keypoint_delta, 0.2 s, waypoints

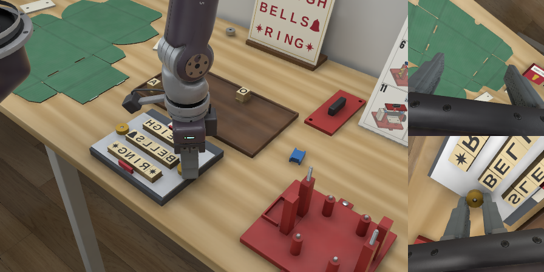R -31 560 558, -1 100 0, -8 0 100, 23. L -503 344 932, 0 100 0, -95 0 30, 94. Base. Camera 1396, -1 66 75, 100 1 0

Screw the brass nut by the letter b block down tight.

R499500496485500508517500490 L501500500 B500500500
